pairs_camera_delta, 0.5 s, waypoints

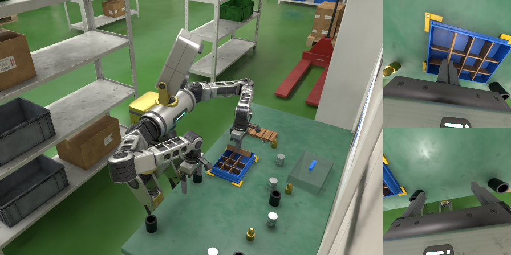R 2 221 1295, -1 82 57, -51 49 -71, 110. L 232 103 1582, 0 82 57, -52 48 -71, 2. Base. Camera 1059, 1 -82 -57

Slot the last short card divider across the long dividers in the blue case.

L: position x=+0 y=+32 z=+22 rotation rx=+0.0 ry=+0.0 rz=+0.0 grip=-2 | base forward=+0 left=+0 turn_left=+0.0
